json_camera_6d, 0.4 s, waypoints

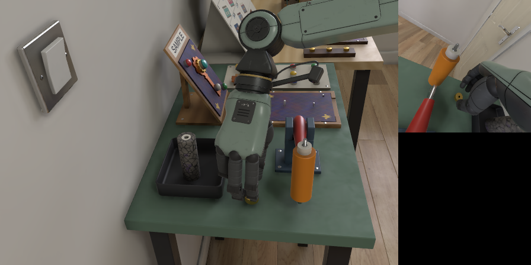R 97 90 685, 10 81 58, -43 56 -71, 32, tips 19 31 149, 30 82 150, 8 82 150, -13 48 79. Base. Camera 530, -10 -81 -58
{"arm": {"position": [0.097, 0.090, 0.685], "rotation": [0.897, 0.177, -0.404, -0.429, 0.563, -0.706], "gripper": 0.032, "thumb": [0.019, 0.031, 0.149], "index": [0.030, 0.082, 0.150], "middle": [0.008, 0.082, 0.150], "ring": [-0.013, 0.048, 0.079]}, "base": [0.000, 0.000, 0.000]}

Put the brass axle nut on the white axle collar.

{"arm": {"position": [0.098, 0.110, 0.700], "rotation": [0.899, 0.179, -0.400, -0.427, 0.563, -0.707], "gripper": 0.032, "thumb": [0.019, 0.031, 0.149], "index": [0.030, 0.081, 0.150], "middle": [0.008, 0.081, 0.150], "ring": [-0.013, 0.048, 0.079]}, "base": [0.000, 0.000, 0.000]}
